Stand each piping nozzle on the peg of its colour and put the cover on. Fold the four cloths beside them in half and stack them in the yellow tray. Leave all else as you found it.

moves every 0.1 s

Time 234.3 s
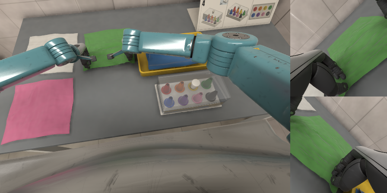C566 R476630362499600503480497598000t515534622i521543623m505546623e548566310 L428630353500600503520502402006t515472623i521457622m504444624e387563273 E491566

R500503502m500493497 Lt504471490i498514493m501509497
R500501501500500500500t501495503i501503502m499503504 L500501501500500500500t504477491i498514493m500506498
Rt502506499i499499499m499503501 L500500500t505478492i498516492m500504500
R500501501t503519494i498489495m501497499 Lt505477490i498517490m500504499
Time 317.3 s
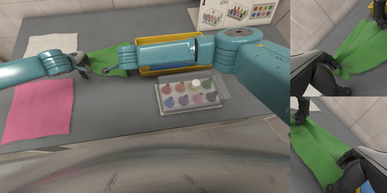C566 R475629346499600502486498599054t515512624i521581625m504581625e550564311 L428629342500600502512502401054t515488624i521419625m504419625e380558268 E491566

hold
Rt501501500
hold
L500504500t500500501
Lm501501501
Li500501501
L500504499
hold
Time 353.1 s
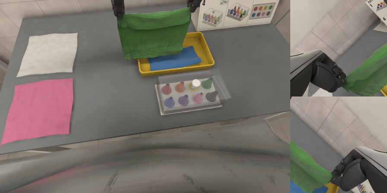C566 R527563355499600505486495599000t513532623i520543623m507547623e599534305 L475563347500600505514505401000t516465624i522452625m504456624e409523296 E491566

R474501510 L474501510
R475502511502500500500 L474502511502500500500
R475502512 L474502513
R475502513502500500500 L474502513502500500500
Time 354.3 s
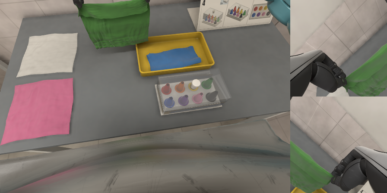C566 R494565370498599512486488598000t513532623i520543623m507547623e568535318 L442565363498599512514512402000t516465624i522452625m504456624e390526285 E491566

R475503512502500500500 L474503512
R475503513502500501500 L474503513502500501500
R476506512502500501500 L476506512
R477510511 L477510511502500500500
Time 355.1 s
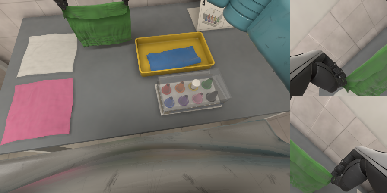C566 R476575379498599515486485598000t513532623i520543623m507547623e548539318 L423575372498599515514515402000t516465624i522452625m504456624e385533281 E491566

R493523493500500500500 L492523493499500500500e493506493
R498520485499500500500 L497521485498500500500
R502516482498500500500 L501516481
R503513482 L503513482498500500500
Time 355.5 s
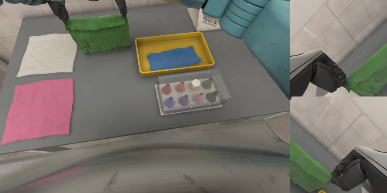C566 R475583374498599513486486598000t513532623i520543623m507547623e548543318 L422583367498599513514513402000t516465624i522452625m504456624e381536277 E491566

R502509486499500500500 L502509486
R501506490 L501506490
R501503495499500500500 L501503495
hold
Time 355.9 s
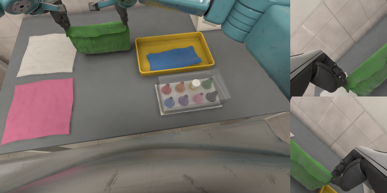C566 R475586370498599513486487598000t513532623i520543623m507547623e550545318 L422586362498599512514512402000t516465624i522452625m504456624e380537275 E491566

L500500500
hold
hold
hold
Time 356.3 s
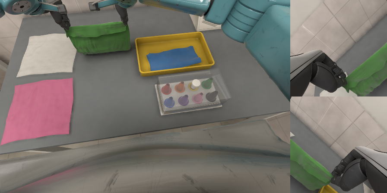C566 R475586370498599512486488598000t513532623i520543623m507547623e550545318 L422586362498599512514512402000t516465624i522452625m504456624e380537275 E491566

hold
L500499500
hold
hold
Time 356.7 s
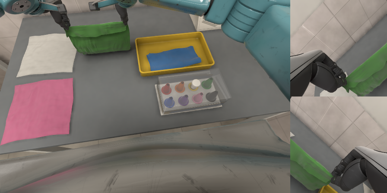C566 R475586370498599512486488598000t513532623i520543623m507547623e550545318 L422586362498599512514512402000t516465624i522452625m504456624e380537275 E491566

hold
L500501499
R500503497 L501503497
R501506493 L501506493499500500500
R502509490499500500500 L501509490
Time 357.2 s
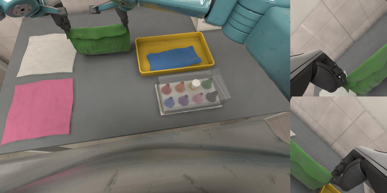C566 R475587368498599512486488598000t513532623i520543623m507547623e551546317 L423587361498599511514511402000t516465624i522452625m504456624e379537275 E491566

R502511488 L502511488499500500500
R502513487499500499500 L502513487
R502513487 L501512486499500500500
R502512487499500500500 L502512486
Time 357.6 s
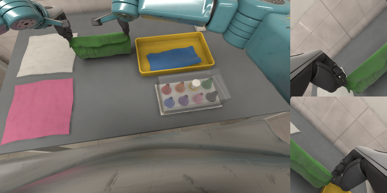C566 R476593362498599511486489598000t513532623i520543623m507547623e553549317 L423593354498599510514510401000t516465624i522452625m504456624e377540272 E491566

R502512486498500500500 L502513486498500500500
R502512486 L502513487
R502513487e503505499 L502513487
R502513487499500500500 L502512487499500499500e496501495
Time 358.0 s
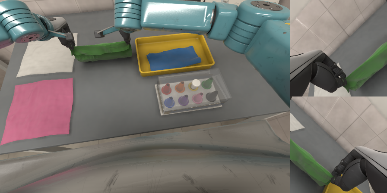C566 R477598356498600509486491599000t513532623i520543623m507547623e554552316 L424598349499600508514509401000t516465624i522452625m504456624e376542270 E491566

R502512487 L501512486
R502512486498500500500 L501511487499500500500
R502512486 L502512486
R502512486 L502513487498500500500
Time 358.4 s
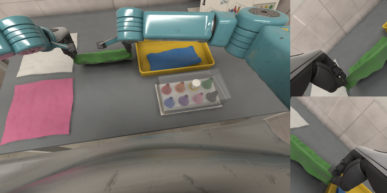C566 R478603350498600507486493599000t513532623i520543623m507547624e556555315 L425603343499600507514507401000t516465624i522452625m504456624e374543267 E491566

R502512487499500499500 L502513487
R502512487 L502512486
R502512486499500500500 L502511485499500500500
R502511485499500500500 L502511485
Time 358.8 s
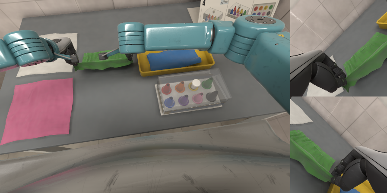C566 R479609344499600506486494599000t513532623i520543623m507547624e557558314 L426608337499600505514506401000t516465624i522452625m504456624e373545265 E491566

R502511485 L502511486
R502511485499500500500e502504498 L502511486499500500500
R502510485 L502511485
R502510486499500500500 L502510485
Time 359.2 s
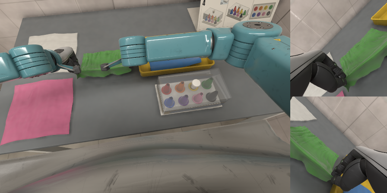C566 R480613338499600505486495599000t513532623i520543623m507547624e557561313 L427613330499600505514505401000t516465624i522452625m504456624e372548263 E491566

R502511485 L502510485499500499500
R502511485 L502510485
R502510485499500500500 L502511485499500500500
R503511486 L502512486
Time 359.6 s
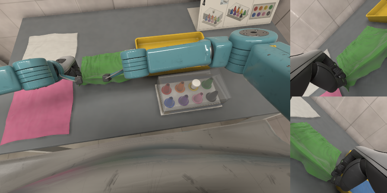C566 R481618332499600504486496599000t513532623i520543623m507547624e558564311 L428617324500600503514504401000t516465624i522452625m504456624e371550260 E491566

R502512488499500499500 L502512488499500500500
R500513495 L500513496e501502501
R499513504499500500500 L499513504499500500500
R499512510 L499512509
